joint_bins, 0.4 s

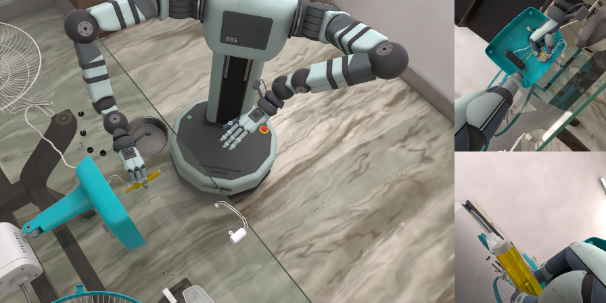R joints 99 53 27 98 -45 7 -88, 574 -216 60, 54 39 -74, 63 39 67, 0, tips 14 35 103, 14 42 104, 5 38 52, -9 36 47. L joints 121 33 44 144 15 49 -50, 387 34 101, 23 -18 -96, -74 60 -29, 24, tips 47 -87 62, 23 -122 80, 4 -125 90, -15 -121 82. Torso joints 638. Camera 1059 -27 1133, -51 3 -86, -13 99 11

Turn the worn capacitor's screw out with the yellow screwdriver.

128 128 127 128 127 128 124 0 128 125 131 128 130 130 128 128 128 128 128 128 128 128 128 128 128 128 128 77 128 128 128 128 128 128 128 127 126 128 128 128 128
